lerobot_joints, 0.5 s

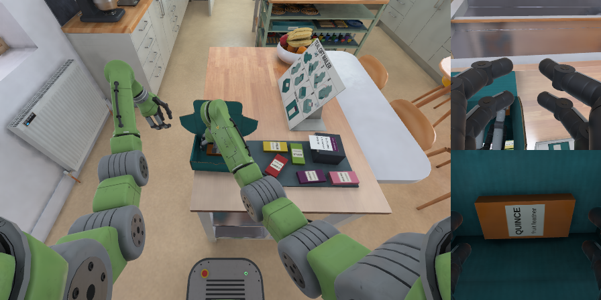R joints -26 24 28 52 135 118 79, 603 33 57, 17 -1 -98, 7 100 0, 117, tips 18 -67 146, 18 66 146, -18 66 147, -18 -66 146. L joints 13 35 30 48 71 -138 -135, 661 255 156, 13 -28 -95, 99 0 13, 23, tips 19 19 146, 18 -20 147, -18 -20 147, -18 20 147. Torso joints 803. Base. Head 0 55. Camera 108 2 738, 57 0 -82, 0 -100 0
{"right_j1.pos": -26.0, "right_j2.pos": 24.3, "right_j3.pos": 28.3, "right_j4.pos": 52.4, "right_j5.pos": 135.1, "right_j6.pos": 118.2, "right_j7.pos": 79.4, "right_grip.pos": 93, "right_thumb_x.pos": 18.1, "right_thumb_y.pos": -66.9, "right_thumb_z.pos": 146.3, "right_index_x.pos": 18.4, "right_index_y.pos": 66.2, "right_index_z.pos": 146.3, "right_middle_x.pos": -18.4, "right_middle_y.pos": 66.5, "right_middle_z.pos": 146.8, "right_ring_x.pos": -18.4, "right_ring_y.pos": -66.4, "right_ring_z.pos": 146.4, "left_j1.pos": 13.1, "left_j2.pos": 34.7, "left_j3.pos": 30.3, "left_j4.pos": 47.9, "left_j5.pos": 71.4, "left_j6.pos": -138.4, "left_j7.pos": -135.0, "left_grip.pos": 18, "left_thumb_x.pos": 18.7, "left_thumb_y.pos": 19.2, "left_thumb_z.pos": 146.3, "left_index_x.pos": 18.4, "left_index_y.pos": -20.0, "left_index_z.pos": 146.6, "left_middle_x.pos": -18.4, "left_middle_y.pos": -19.7, "left_middle_z.pos": 146.7, "left_ring_x.pos": -18.4, "left_ring_y.pos": 20.1, "left_ring_z.pos": 146.6, "t1.pos": 802.5, "forward.pos": 0.0, "left.pos": 0.0, "turn_left.pos": 0.0, "pan.pos": 0.0, "tilt.pos": 55.0}

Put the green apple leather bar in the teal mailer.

{"right_j1.pos": -16.7, "right_j2.pos": 7.4, "right_j3.pos": 49.9, "right_j4.pos": 58.3, "right_j5.pos": 127.3, "right_j6.pos": 136.6, "right_j7.pos": 35.8, "right_grip.pos": 94, "right_thumb_x.pos": 18.1, "right_thumb_y.pos": -67.0, "right_thumb_z.pos": 146.3, "right_index_x.pos": 18.4, "right_index_y.pos": 67.2, "right_index_z.pos": 146.2, "right_middle_x.pos": -18.4, "right_middle_y.pos": 66.4, "right_middle_z.pos": 146.9, "right_ring_x.pos": -18.4, "right_ring_y.pos": -67.4, "right_ring_z.pos": 146.4, "left_j1.pos": 13.0, "left_j2.pos": 34.7, "left_j3.pos": 30.3, "left_j4.pos": 48.0, "left_j5.pos": 71.3, "left_j6.pos": -138.4, "left_j7.pos": -135.0, "left_grip.pos": 18, "left_thumb_x.pos": 18.7, "left_thumb_y.pos": 18.8, "left_thumb_z.pos": 146.1, "left_index_x.pos": 18.4, "left_index_y.pos": -19.9, "left_index_z.pos": 146.1, "left_middle_x.pos": -18.4, "left_middle_y.pos": -19.4, "left_middle_z.pos": 146.1, "left_ring_x.pos": -18.4, "left_ring_y.pos": 19.9, "left_ring_z.pos": 146.1, "t1.pos": 802.5, "forward.pos": 0.0, "left.pos": 0.2, "turn_left.pos": 0.0, "pan.pos": 0.1, "tilt.pos": 54.9}
